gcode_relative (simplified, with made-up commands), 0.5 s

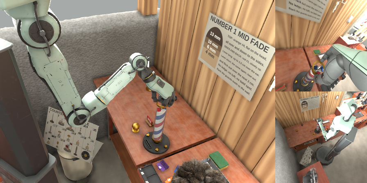R 466 -291 1089, 14 1 -99, 10 -99 0, 35, tips 20 18 149, 20 90 150, 8 53 79, -13 51 71. Base. Camera -323 -575 1836, 68 37 -64, 51 -86 5

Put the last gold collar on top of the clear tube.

G91 G1 X0.0 Y0.7 Z-11.6 A-1.0 B0.0 C0.0 S19.7
